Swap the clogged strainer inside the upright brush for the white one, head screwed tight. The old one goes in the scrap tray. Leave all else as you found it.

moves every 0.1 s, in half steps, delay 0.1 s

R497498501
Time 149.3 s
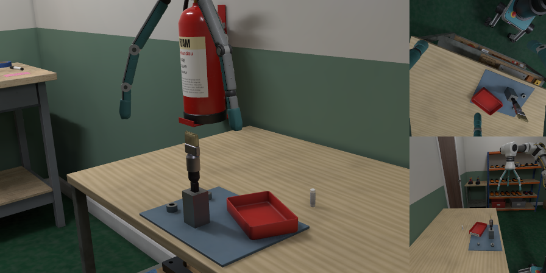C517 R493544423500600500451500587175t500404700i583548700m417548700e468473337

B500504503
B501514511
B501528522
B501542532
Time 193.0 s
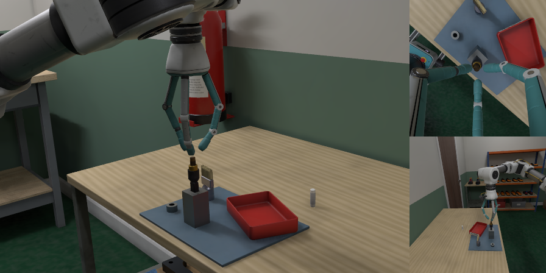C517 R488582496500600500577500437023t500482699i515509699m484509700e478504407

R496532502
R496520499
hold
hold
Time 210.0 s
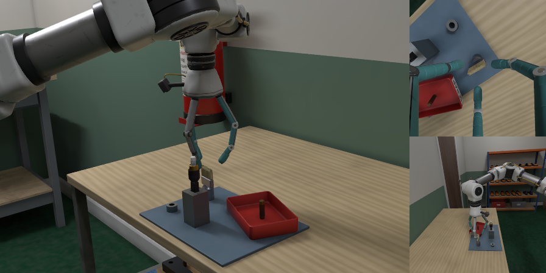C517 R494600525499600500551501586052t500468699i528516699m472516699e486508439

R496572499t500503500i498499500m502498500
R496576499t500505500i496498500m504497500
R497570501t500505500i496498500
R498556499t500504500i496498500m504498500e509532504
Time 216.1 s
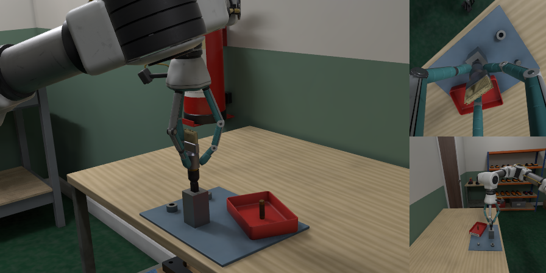C517 R488588496499600500565501576022t500482699i515508699m486509699e481511408

R496498499501630498500i491496497m509493497
R496498499500634500500
R497498501500634500500
R497498501500636500500t500508498i490495497m510491496e498498496
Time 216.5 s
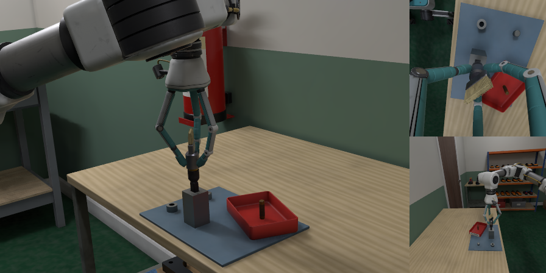C517 R488588496500600500599500511022t500482699i515508699m486509699e481510407

R497498501500636500500
R497498501500636500500
R497498501500636500500
R497498501500636500500e497494498
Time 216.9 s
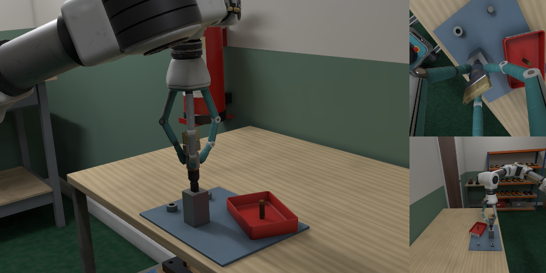C517 R488588496499600500578501437022t500482699i515508699m485509699e480508407

R496498499500636500500
R496498499500636500500t500509497i489495496
R497498501498636499500t500507498i491496497m509492497e496490499
R497498501498636499500t500506499i493497498m507493498
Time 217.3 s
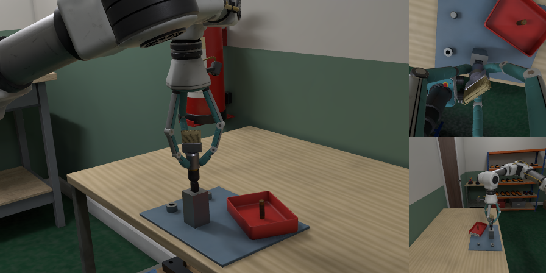C517 R488588496499600500511500401022t500482699i515508699m486509699e479506407

R497498501498636499500
R497498501500634500500t500506498i492496497m507493497e495490497
R496498499500634500500i492497498
R496498499500636500500
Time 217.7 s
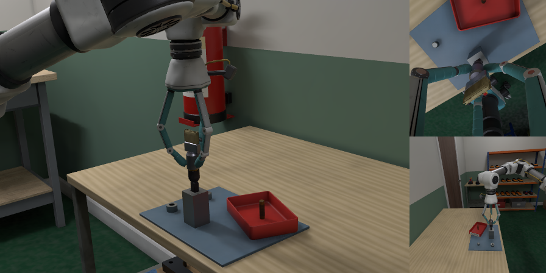C517 R488588496499600500438500421022t500482699i516508699m486509699e478503408

R496498499500636500500e493488500
R497498501500636500500
R498498499500636500500
R498498499498636499500e492482502
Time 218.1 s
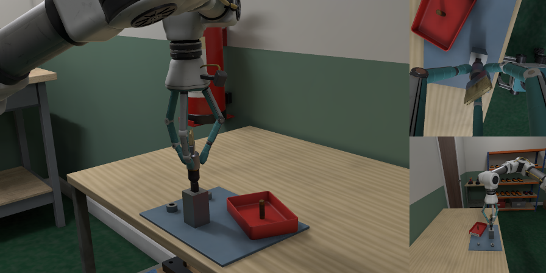C517 R488588495500600500401500488022t500482699i516509699m486509699e476499408

R497498501498636499500
R497498501498634499500
R497498501500622500500
R497498498500604500500t500504499i494497498m505495498e493488500
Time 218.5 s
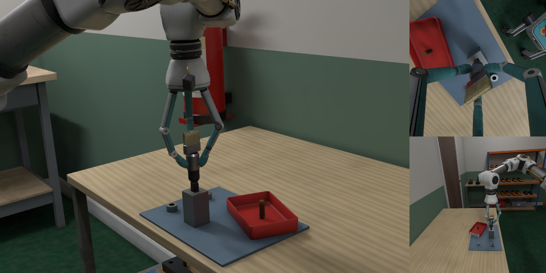C517 R488588496500600500420500560022t500482699i516508699m486508699e474494410

R497498498500570500500t500502500i498499500m502498500
Rt500499500i501500500m500501500
R496498499500514500500t500499500i501501500m499501500
Rt500498500i502502500m498500500
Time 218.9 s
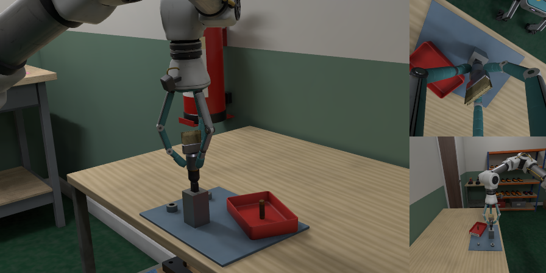C517 R488588495500600500442500581025t500481699i517509699m484510700e474493410

R497498501t500498500i502502500m498500500
Rt500494500i505503500m494503500
hold
Ri503502500
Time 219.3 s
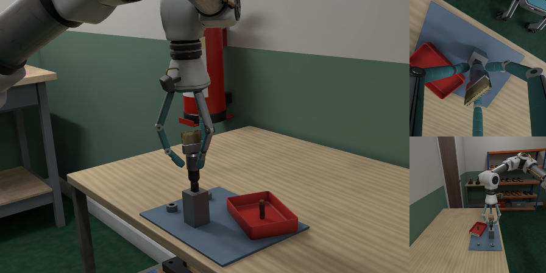C517 R488588495500600500442500582036t500475699i521512699m479512700e474493410

Ri502501500
Rt500499500
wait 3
R497498501500470500500
R497498501500438500500
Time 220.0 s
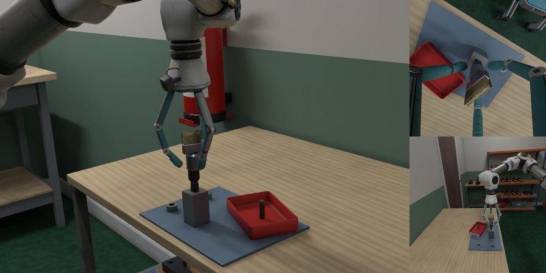C517 R488588495500600500439500579039t500474699i523513699m478513700e474493410

R497498501500404500500
R497498501500386500500
R496496499501374498500e513534487
R497496498500370500500
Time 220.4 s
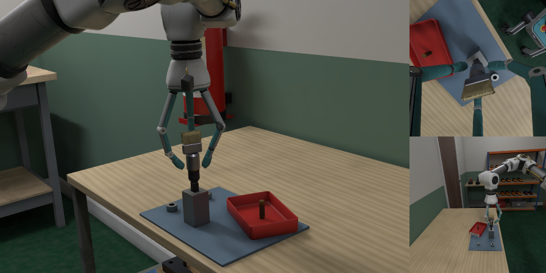C517 R488588495500600500405500531039t500474699i523513699m478513700e475497409

R497498498500368500500
R498496499500368500500
R497498501500368500500e511528490
R497496501500368500500
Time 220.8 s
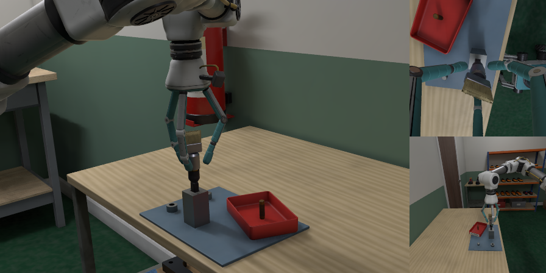C517 R488588495500600500410500457039t500474699i523513699m478513700e477501408

R497498501500368500500
R497498501502368501500e510528492
R496498499502368501500
R496496499502368501500
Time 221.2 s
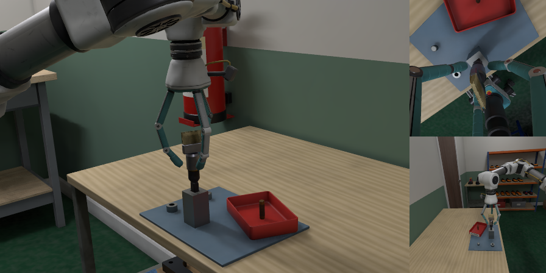C517 R488588495499600500464499407039t500474699i523513699m478513700e479504408

R497496501501368498500e507524493
R497496501501368498500
R497498501501368498500
R497498501500368500500
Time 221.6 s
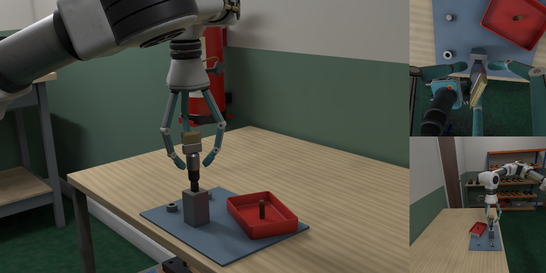C517 R488588495500600500538500408039t500474699i523513699m478513700e479507407

R497498501500368500500e506520494
R497496501500368500500
R498496499500368500500
R497496498500368500500
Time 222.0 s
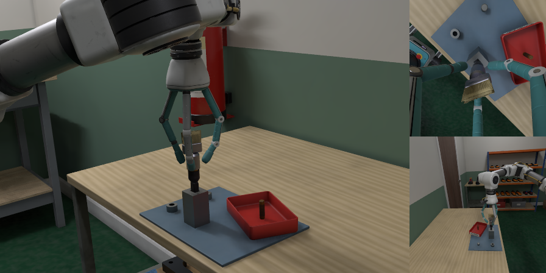C517 R488588495500600500592500460039t500474699i523513699m478513700e480509407

R496496499500368500500e504518493
R496498499500368500500m501499499
R497498501500368500500t500504499i494497499m506496498
R497498501500370500500t500501500i499500500m500499500
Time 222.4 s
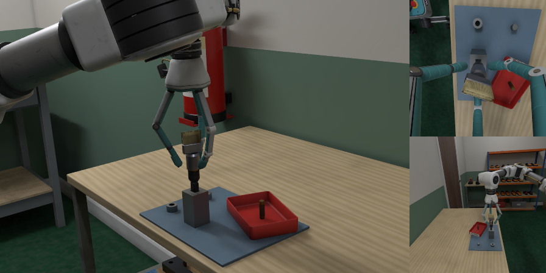C517 R488588495500600500594500534037t500474699i522512699m480512699e481511407

R497498501500382500500t500503499i496498499m504498499e504516498
R497498501500398500500t500499501i502502501m497502501
R497498501500432500500i502501501
R497496501
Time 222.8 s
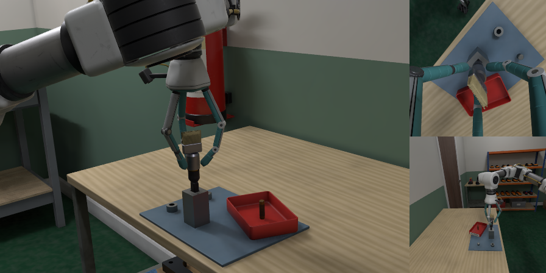C517 R488588495500600500558500582036t500475699i521512699m479512699e481512407

hold
Rt500503500i497498500m502499500
Rt500505500i495497500m504498500
Rt500505500
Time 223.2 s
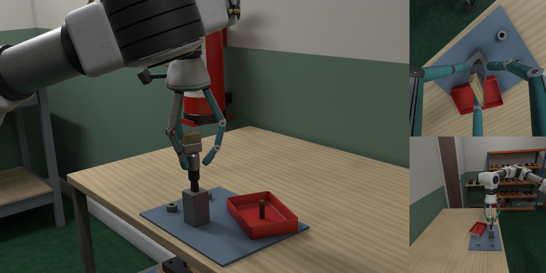C517 R488588495500600500553500584032t500478700i519511700m480511699e481512407

Rt500505500i495497500m504498500
Rt500505500i495497500m504498500
Rt500505500i495497500m504498500
Rt500502499i497499499m501499499
Rt500506498i492496497m507496498
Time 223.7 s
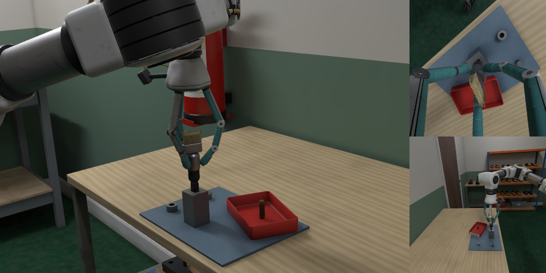C517 R488588495500600500554500584022t500483699i514508699m484509699e481512407

Rt500510496i487493494m512493495
Ri487492495m513492496
R497498501500504500500m512493496
R497496501500530500500
R497496501500562500500
R497496501500594500500i487494495e499502494
R497498501500616500500
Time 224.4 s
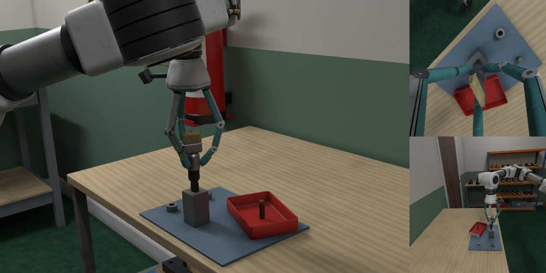C517 R488588495499600500570501572021t500483699i515508699m485510699e481512407

R497498501500628500500
R497498501498634499500
R496496499498636499500e498496496
R496496499500636500500
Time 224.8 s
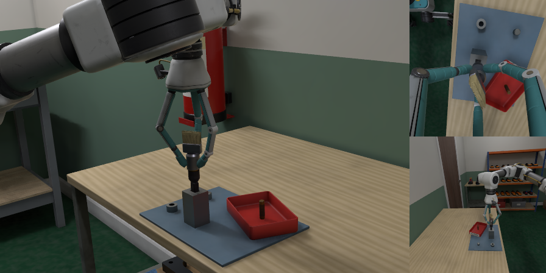C517 R488588495499600500600501507021t500483699i515508699m485510699e481510407

R497498498501636498500m511492496
R497498498500636500500
R496498499500636500500
R497496501500636500500e497492498
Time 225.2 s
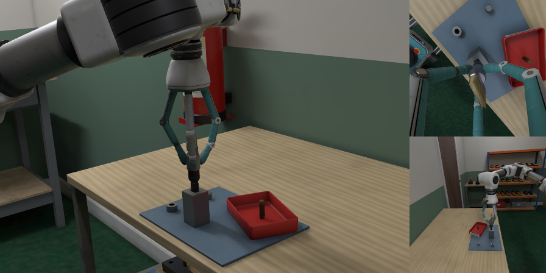C517 R488588495500600500576500435021t500483699i515508699m485510699e480508407

R497496501498636499500
R496498499498636499500
R496498499500636500500e496492499
R496498499500636500500
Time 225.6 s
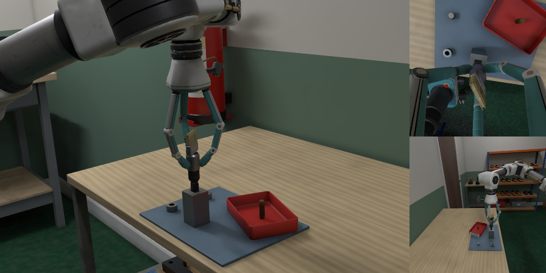C517 R488588495500600500508500400021t500483699i515508699m485510699e479505407

R496496499500636500500
R497496501500634500500e496492499
R497496501500634500500
R496498499500636500500
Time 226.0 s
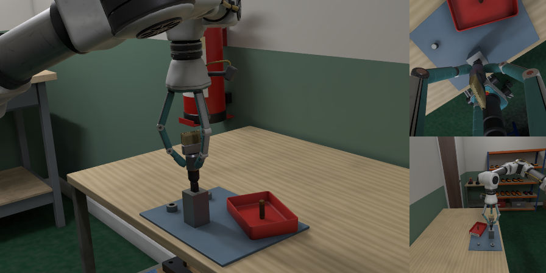C517 R488588495500600500436500423021t500483699i515508699m485509699e478503407

R496498499498636499500
R496498499498636499500e493484503
R497498501498636499500
R497496501500636500500
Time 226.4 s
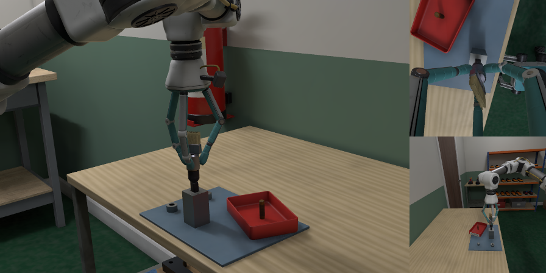C517 R488588495500600500400500491021t500483699i515508699m485509699e476499408

R497496501500636500500i487494496m511491496
R497496501500634500500e491480503
R497498501500622500500
R497498501500604500500t500507498i490496497m508494497
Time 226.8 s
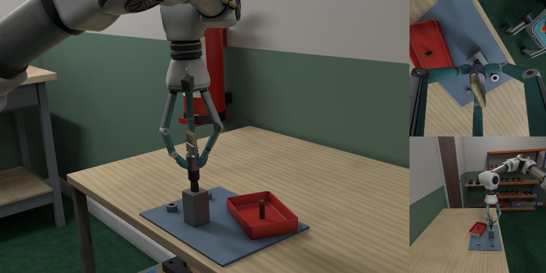C517 R488588495500600500423500563021t500483699i515508699m485509699e474495409

R497498501500570500500t500502499i497499499m503498499
Rt500499500i501500500m499500500
R497496501500514500500t500499500i501501500m499501500
Rt500499500i501501500m498501500
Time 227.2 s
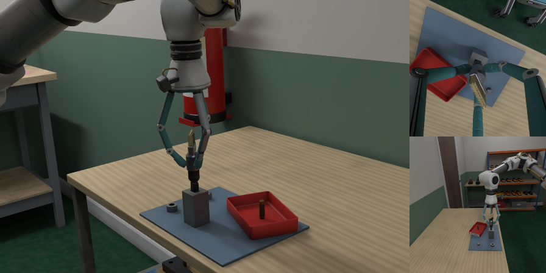C517 R488588495499600500452500588024t500481699i516508700m484510699e473493410

Rt500498500i501502500m498501500
Rt500494500i505504500m495502500
Rt500494500i506504500m495503500
Rm496502500
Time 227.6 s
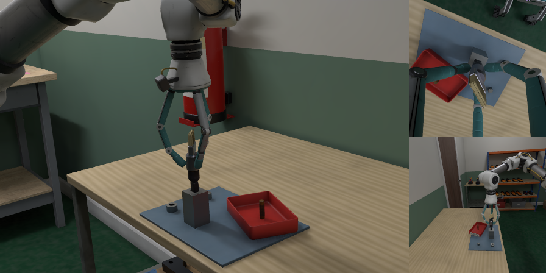C517 R488588495499600500453500588033t500477699i520512700m480512699e473492410

Rt500498500
hold
hold
R496498499500470500500
R496498499500438500500
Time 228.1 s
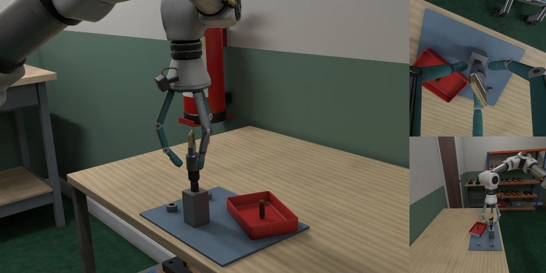C517 R488588495500600500453500588040t500474699i523513700m477513699e473493410

R496498499500404500500e514532490
R497498501500384500500
R497498501501372498500
R498498499501368498500
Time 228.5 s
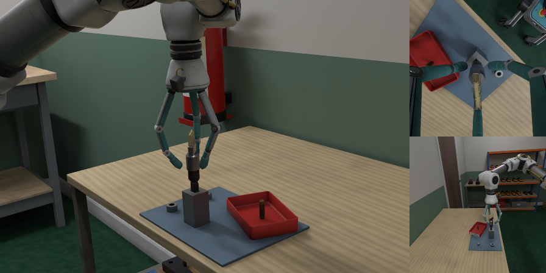C517 R488588495499600500414500551040t500474699i523513700m477513699e475497409

R496498499500366500500e514534490
R497498501500366500500
R497498501500366500500
R497498501500366500500
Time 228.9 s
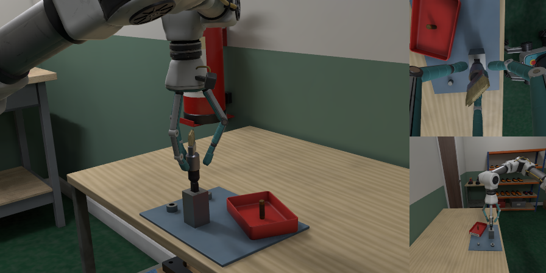C517 R488588495499600500403499477040t500474699i523513700m477513699e477501408

R496496499501366498500
R497496501500366500500e510526492
R497496501500368500500
R498498499500368500500
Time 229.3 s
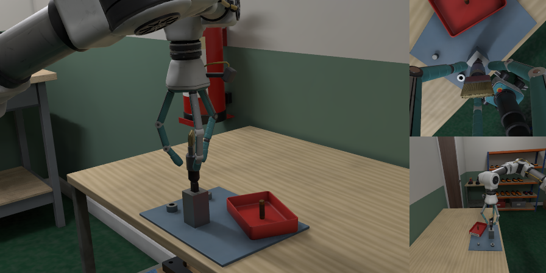C517 R488588495500600500446500416040t500474699i523513700m477513699e478504408

R497498501500366500500
R497498501500366500500e507524493
R497498501500366500500
R497498501502366501500
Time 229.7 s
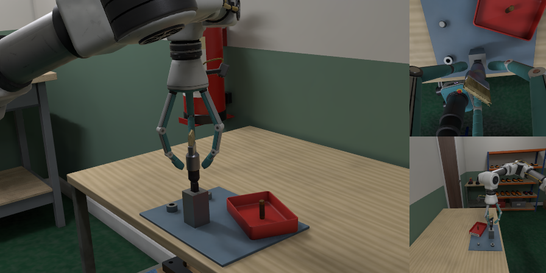C517 R488588495500600500520500402040t500474699i523513700m477513699e479507407

R497498501502366501500
R496496499500366500500
R496496499501366498500e504518493
R497498501500366500500
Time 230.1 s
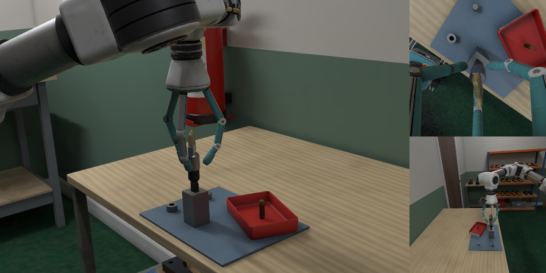C517 R488588495500600500583500444040t500474699i523513700m477513699e480509407

R498498499500366500500
R498498499500366500500i499499500e504518493
R497498501500366500500t500504499i494496498m506497498
R496498499500370500500t500501500i499499500m501500500
